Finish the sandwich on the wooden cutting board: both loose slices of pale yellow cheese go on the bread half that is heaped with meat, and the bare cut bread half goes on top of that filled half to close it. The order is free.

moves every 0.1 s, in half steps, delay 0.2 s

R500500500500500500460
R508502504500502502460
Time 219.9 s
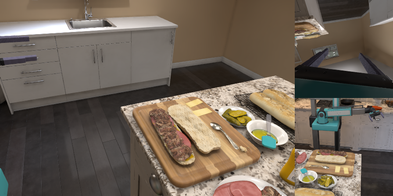C532 R375580478582507557449466579128e330577416

R520508507502504506460
R545518513507508514500
R569530522511512521460
R594540530514518529470
R608548535514522533500
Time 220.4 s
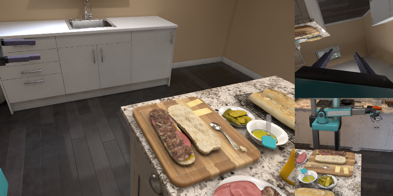C532 R382583480584511553454460580088e333577419

R616552537516524537500
R618552537518524537500
R618550533518524537500
R620550529520526537500
R622548523522528537500
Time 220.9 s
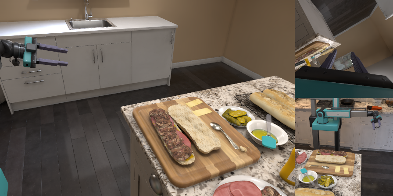C532 R414597490587533537490437577060e360576439

R621548521522530535500
R621546517522530535500
R621546513524532535500
R623542507526534532500
R625538504526534532500
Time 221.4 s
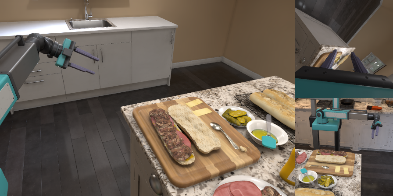C532 R446610495581554523532426559060e391574454

R626532502526536532500
R626528498526538532500
R626522494528540530500
R626516490530540530500
R627510486530540530500
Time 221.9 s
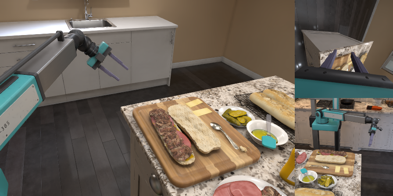C532 R476618495570570513565429528060e419572460

R627508482528542528500
R625510478528544526500
R623512476528544526500
R625516472530542526500
R624520468530542526500
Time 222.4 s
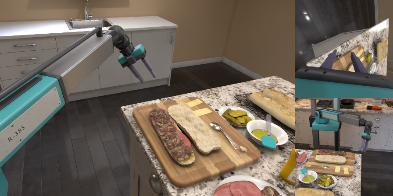C532 R512621490553584510584450477060e466565460

R620524467528544524500
R620526465527544522500
R620528463527544522500
R618528461527544522500
R608530467523540521500
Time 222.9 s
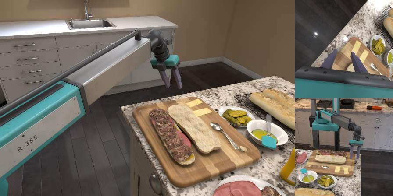C532 R541627482539591514576477439060e497566453

R595536474519532517500
R567538486513520511500
R536536498506510506500
R510524503
hold
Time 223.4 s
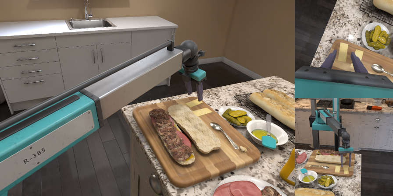C532 R565637475529594520557500418060e528573442

R500500500
hold
hold
hold
R502504502
R504508504
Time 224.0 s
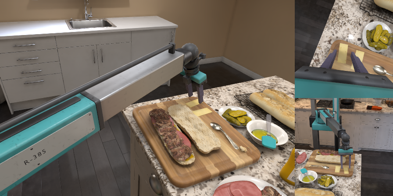C532 R565638476529594520557500418060e529574443

R504510504502498498500
R502508504
R500506502
hold
hold
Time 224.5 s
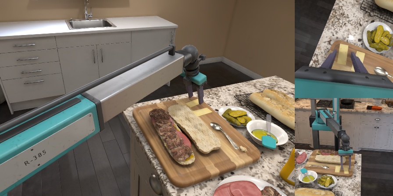C532 R566640477530593521558500418060e529576443

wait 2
R502504502502500498500
R504506504504500494500
R506508506504500492500
R504508506504500494500
R504510504
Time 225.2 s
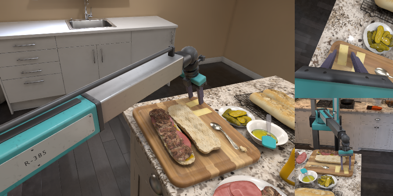C532 R566641477532592522558500418060e528578442

R502510500502500498500
R502510500
R500512500
R500512500
R500500500
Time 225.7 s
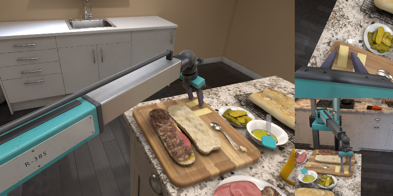C532 R567643478535591524558500418060e527581442

hold
hold
hold
hold
hold
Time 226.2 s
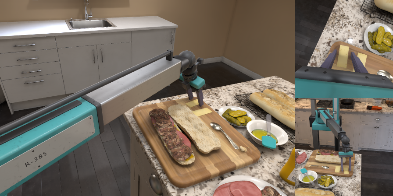C532 R567644478535591524558500418060e527581442

hold
R500502500
R500504500500500500460
R500504500500500502460
R500504500500500502460
hold
R500504500500500500471
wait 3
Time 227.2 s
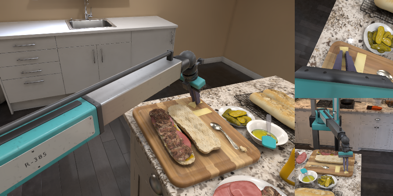C532 R567644477534591524558500418012e527581442

R500502502
R500488502
R500470500
R498442496
R495424490
R491434487
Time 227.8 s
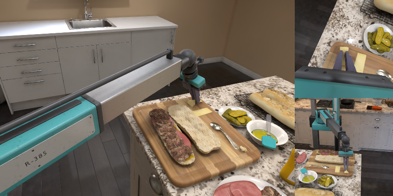C532 R567640478534591524558500418012e527576442

R491456485
R495482490
R500494496
hold
hold
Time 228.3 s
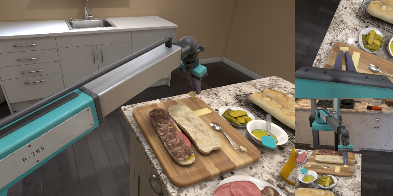C532 R565628475534591524558500418012e525567439

hold
R492498493500492500500
R481498483498482500500
R464496464498466500500
R447494449496452502500
R434492436494442502500
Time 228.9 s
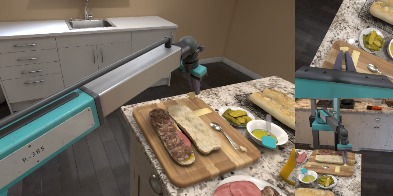C532 R561627471531591528568499426012e523566433

R428492430494436502500
R426494428494432502500
R423494427494430502500
R425492426494432502500
R425492424494432502500
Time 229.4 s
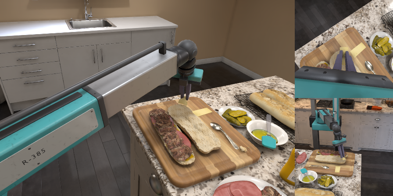C532 R545626455513593535595498469012e518565415

R427498426494434502500
R431504428494440502500
R442518439494456502500
R455532453496474502540
R470536468498488500540
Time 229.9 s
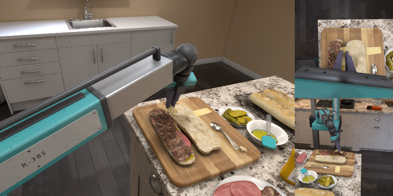C532 R526625436492594533597499526012e514563398

R483530479500496500540
R491516491500500500540
R498506496498502500536
hold
R502500500500500500500
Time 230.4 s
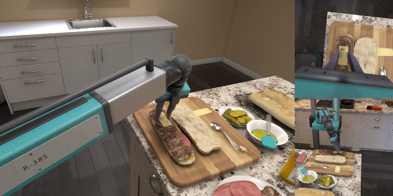C532 R520632430489594531594499533050e509569391

hold
R500500500
hold
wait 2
R500488500
R504474502500502500506
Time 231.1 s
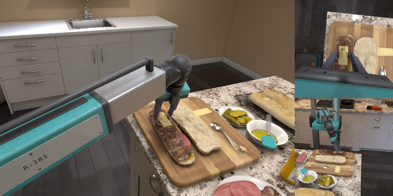C532 R520632430490595531594500533054e509569391

R517464509500514500500
R533462518500530500500
R550478529500546500500
R562496538502556500500
R569506540502562500500
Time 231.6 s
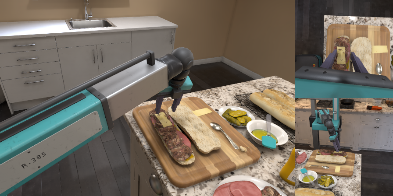C532 R525625432494595532598500519060e511563394

R570506538502562500500
R568504538502562498500
R568506538502562498500
R568506536502564498500
R568506534502564500500
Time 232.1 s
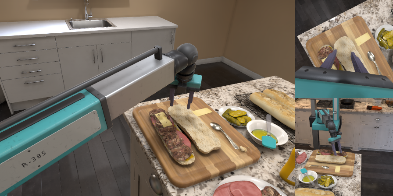C532 R542626442512594531594499465060e516564405

R568504534502564500500
R566508536502562498500
R566518536502556498500
R562530534502548500500
R554546527500530500500
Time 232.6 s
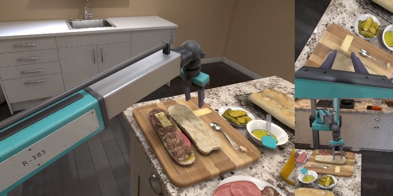C532 R560628452528594521560500420060e524566421

R539554522500514500500
R525546515
R517532509
R508514504
hold
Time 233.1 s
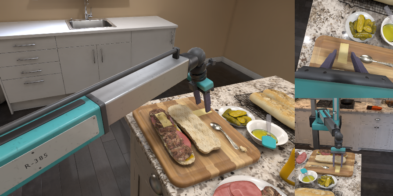C532 R571639458531594515543500410060e532576429

hold
R502508502500500498500
R504516504
R504518504
R504516502
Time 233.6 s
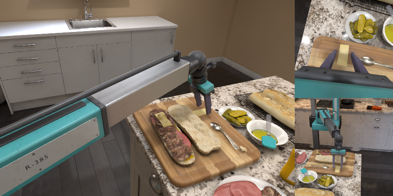C532 R572642458532593515543500410060e532578430

R504510500
R502504500
R502504500500500500460
R502504500500500498460
R502504500500500498460
hold
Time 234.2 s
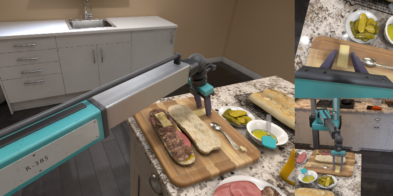C532 R573644458532593516543500410060e533580430

R500504500500500500462
hold
hold
hold
R502496498
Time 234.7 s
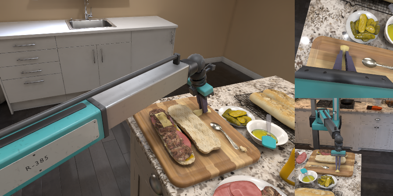C532 R573644459533593516543500410012e532580429

R502482498
R500456498
R494430494
R489428491
R487446489
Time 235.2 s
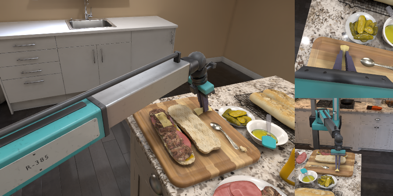C532 R573638458533593516543500410012e532573429

R489470489
hold
hold
hold
hold
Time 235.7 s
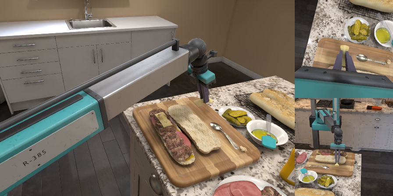C532 R570628456533593516543500410012e530566427

R494498492500494500500
R487498483500484500500
R474496464498470502500
R461494448498456502500
R450494437498444502500
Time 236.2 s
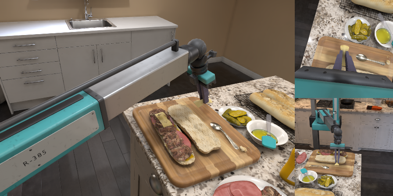C532 R568628453532593518550500414012e529565421

R444494429498438500500
R441492425498434500500
R441492425498434502500
R443492425496434502500
R443494423496434502500
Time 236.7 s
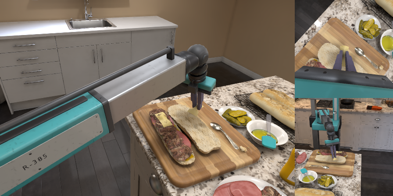C532 R556626438520594529584499446012e524564401

R441494423496434502500
R441494421498436502500
R443496423498438502500
R445504427498444500500
R456520439498460500500
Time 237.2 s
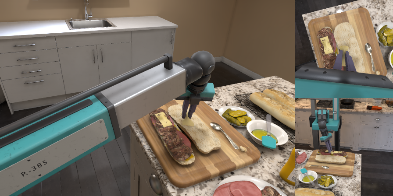C532 R541624418500594533600500502012e521563380

R465534450498478500540
R478534467498490502540
R487528479498498502540
R495516490498500500540
R498506498500500500527
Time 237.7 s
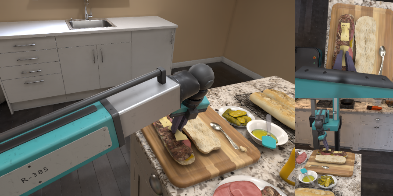C532 R530630403489595530595500533012e517567368

R500500502500500500500
hold
hold
hold
hold
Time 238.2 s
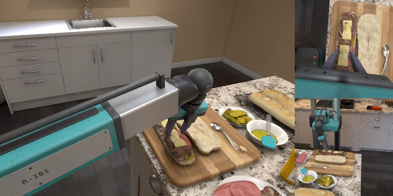C532 R529632402489595530595501533052e516569368

hold
R500486500
R506472500500500500540
R534466498496498498540
R568472496490494497537
R600488494486492495500
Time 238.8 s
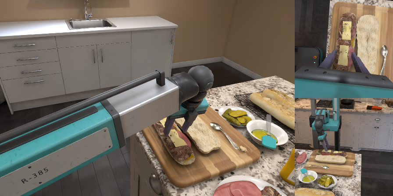C532 R530629402489595530595500533075e516566368

R616506493486490493500
R610522493488492493500
R592528494490494495500
R560530496
R532528498
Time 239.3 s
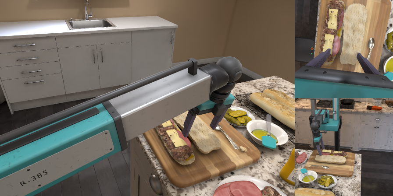C532 R556628400492598518592500539112e542564376

R510518499500500498500
hold
hold
hold
hold
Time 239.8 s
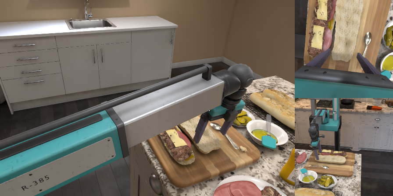C532 R562633400493598516592500540112e546567376

R498512500
R496526500498502500500
R496538502
R498540504
R498536504
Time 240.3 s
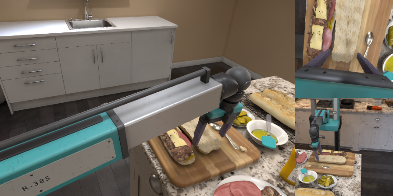C532 R561637400493599515592500539112e545569377

R498530504
R498518504
hold
hold
R500498500500500500460
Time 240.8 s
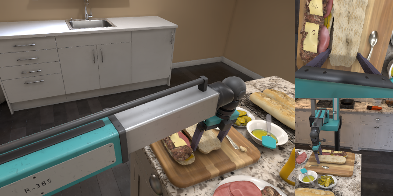C532 R561644401493599515592500539112e544577378

R500498500500500500460
R500500500500500500460
R500500500500500500460
R500500500500500500490
R500500500500500500494
hold
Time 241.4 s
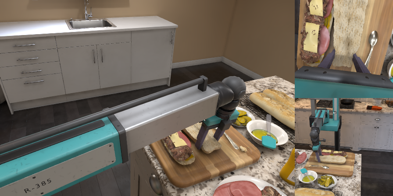C532 R561644401493599515592500539068e544577378

R500502500500500500490
hold
hold
hold
hold
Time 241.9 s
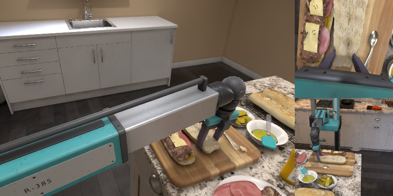C532 R561644401493599515592500539064e544577378

R500500500500500500497
hold
R500490500
R500478500498500498500
R500454500494500494500
R500430502490500493500
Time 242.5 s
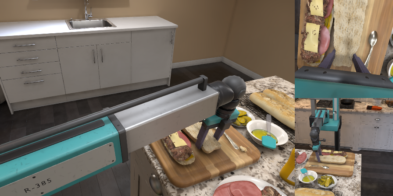C532 R561643401493599515592500539065e544576377

R500412502489500491500
R500402502487502491500
R500398500487502489500
R500398500485500489500
R500398494485502487500
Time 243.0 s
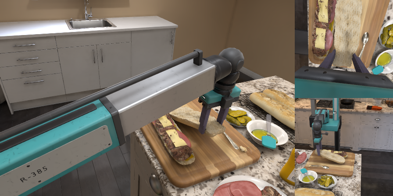C532 R561620401502600505592496539065e539555385

R499398490483502485500
R497398484481504483500
R497398478477504483500
R492400470475506481500
R489404459473508478500
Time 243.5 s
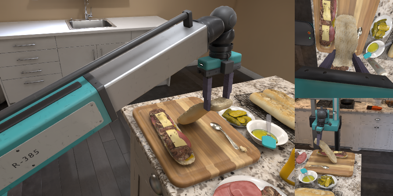C532 R561595399514598490592490538065e533536391

R477418445475508478500
R466436432479508479500
R455458423483508483500
R451476419487506487500
R447490419489506489500
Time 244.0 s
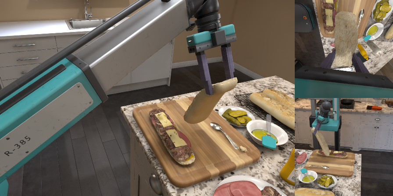C532 R553574383532589467592480534065e514521391

R445496419491506491500
R447498423493504490500
R452498429494504492500
R465498444496504494500
R478498465498504496500
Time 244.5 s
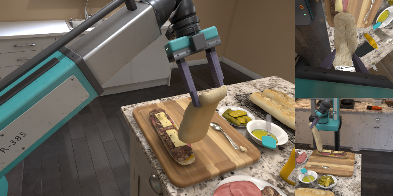C532 R540572362538583459591474532064e496525376

R489498483498502498500
hold
hold
hold
R500500500
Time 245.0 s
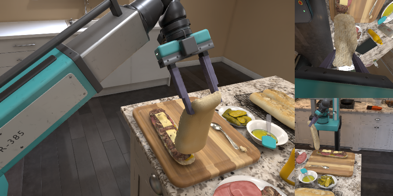C532 R536572358539582458591473531064e492526373

hold
hold
hold
hold
R500500500
